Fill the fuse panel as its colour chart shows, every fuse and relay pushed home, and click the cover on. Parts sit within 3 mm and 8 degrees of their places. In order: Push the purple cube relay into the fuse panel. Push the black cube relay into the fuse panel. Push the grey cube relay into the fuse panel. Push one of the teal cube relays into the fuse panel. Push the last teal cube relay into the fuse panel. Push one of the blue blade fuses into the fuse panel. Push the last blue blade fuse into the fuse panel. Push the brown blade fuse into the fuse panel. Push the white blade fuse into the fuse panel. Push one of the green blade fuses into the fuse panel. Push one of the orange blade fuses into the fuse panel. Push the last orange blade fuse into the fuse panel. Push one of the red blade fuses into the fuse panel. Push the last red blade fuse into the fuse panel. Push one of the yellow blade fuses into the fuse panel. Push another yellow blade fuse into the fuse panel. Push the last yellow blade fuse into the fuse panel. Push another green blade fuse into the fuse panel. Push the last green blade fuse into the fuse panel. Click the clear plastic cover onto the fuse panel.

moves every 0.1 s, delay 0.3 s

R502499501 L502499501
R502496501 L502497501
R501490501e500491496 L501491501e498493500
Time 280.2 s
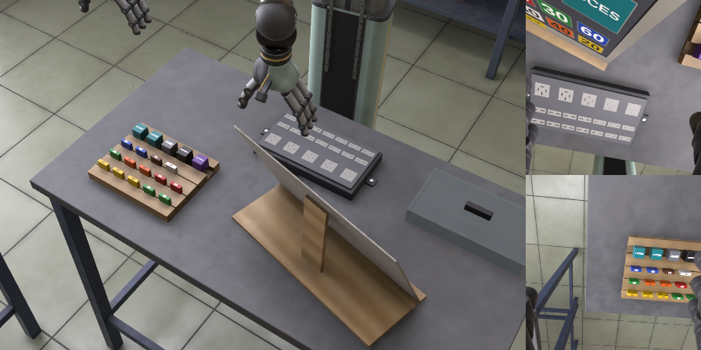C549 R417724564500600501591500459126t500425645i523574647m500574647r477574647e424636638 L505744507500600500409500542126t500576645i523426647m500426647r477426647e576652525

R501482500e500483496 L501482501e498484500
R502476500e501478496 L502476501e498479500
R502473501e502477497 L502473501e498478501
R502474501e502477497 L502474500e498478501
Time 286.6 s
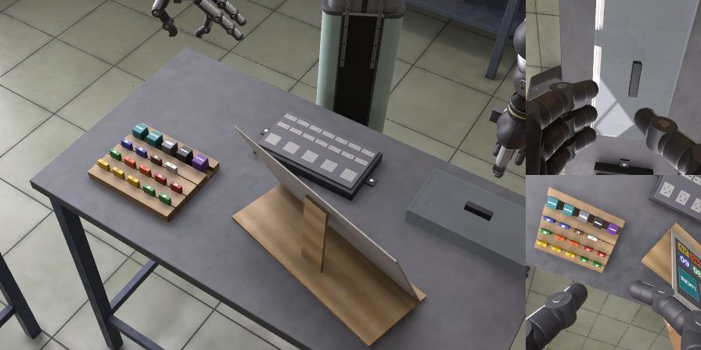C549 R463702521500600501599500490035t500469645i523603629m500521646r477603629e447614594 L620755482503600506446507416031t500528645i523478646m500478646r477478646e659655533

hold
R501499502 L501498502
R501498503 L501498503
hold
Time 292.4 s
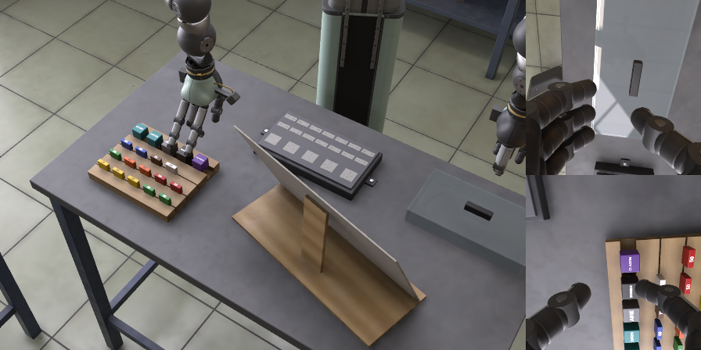C549 R469766522502600497446499416037t500471645i523601631m500526646r477601631e431667582 L620755482504600506445507417029t500524645i523477647m500477647r477477647e659653534

R500498501500500501500
hold
R501499501
hold
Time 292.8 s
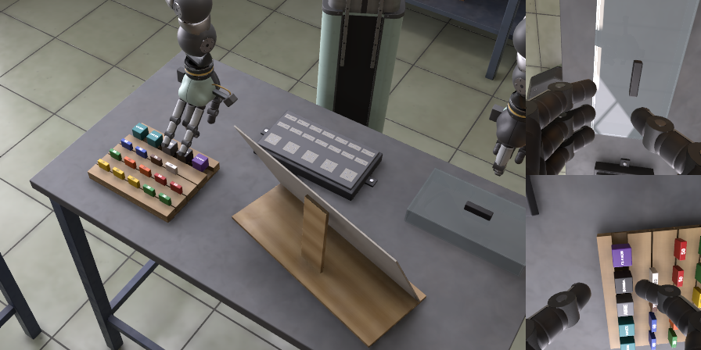C549 R466766521498600496444496417037t500471645i523601631m500526646r477601631e431666581 L620755482504600506445507417029t500524645i523477647m500477647r477477647e658653533

hold
R499504500
R498511499
R497520499500500499500
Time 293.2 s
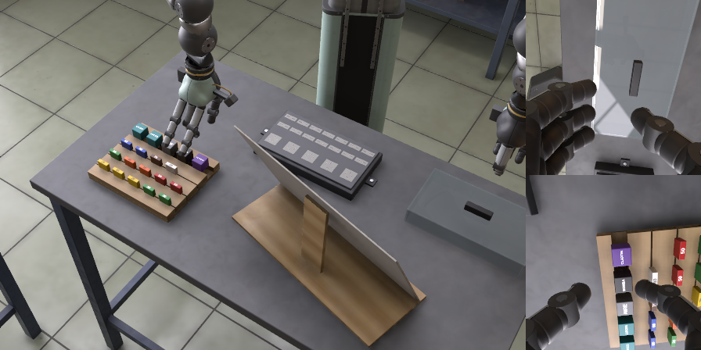C549 R466766521497600496444495417037t500471645i523601631m500526646r477601631e432666581 L620754482503600506445507417029t500524645i523477647m500477647r477477647e659653534

R496526497
R495529497500500499500
R495528497
R497522498500499499500e506508491
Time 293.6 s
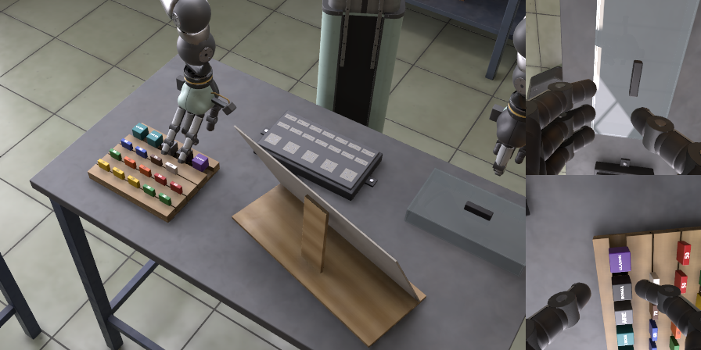C549 R465773520498600497444496417037t500471645i523601631m500526646r477601631e432668580 L620755482503600506445507417029t500524645i523477647m500477647r477477647e659653534

R498514499
R500506500
hold
hold
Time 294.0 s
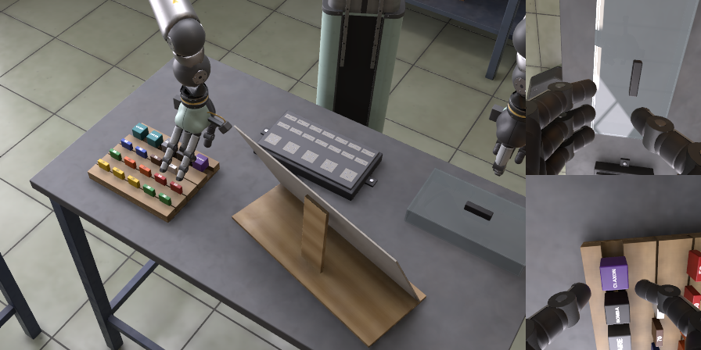C549 R463784518500600497445498416037t500471645i523601631m500526646r477601631e434673577 L620754482503600506445507417029t500524645i523477647m500477647r477477647e659653534

hold
R500504501
R500510501500500501500
R500512501
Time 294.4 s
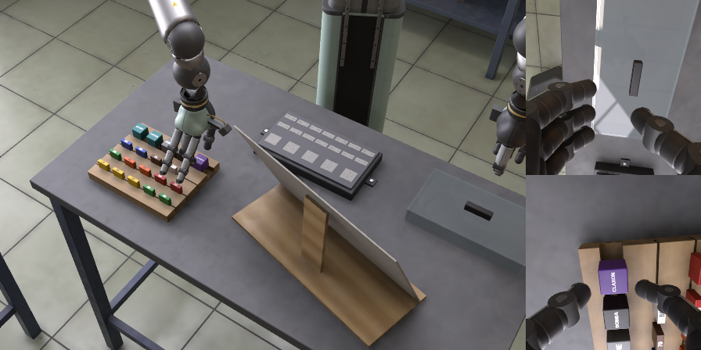C549 R463785518500600497445497417037t500471645i523601631m500526646r477601631e434674577 L620755482503600506445507417029t500524645i523477647m500477647r477477647e659653534

R500510500t500502500m500499500
R500507501t500505500m500495500
R501504501
Rt500505500
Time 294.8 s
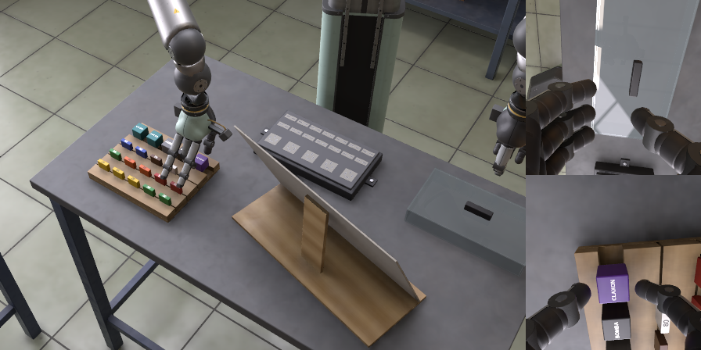C549 R463789518499600497445497417037t500472645i523601631m500526646r477601631e435676576 L620755482503600506445507417029t500524645i523477647m500477647r477477647e659653534

Rt500502500m500499500
Rt500507498i500500499m500489497r500500499
Rt500517494i500498502m500475490r500498502
Rt500526488i500495504m500463480r500495504
R500497501i500494505m500465482r500494505
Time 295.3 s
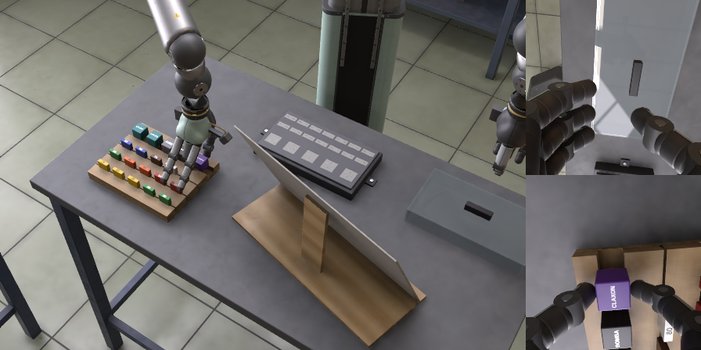C549 R463791518499600497445497416027t500477645i523601631m500522646r477601631e436677575 L620754482504600506445507417029t500524645i523477647m500477647r477477647e659653534

R500493502t500523490i500493505m500468484r500493505
R501487502t500520492i500493505m500470486r500493505
R501482501m500471487
R501478501t500519493i500494504m500472487r500494504
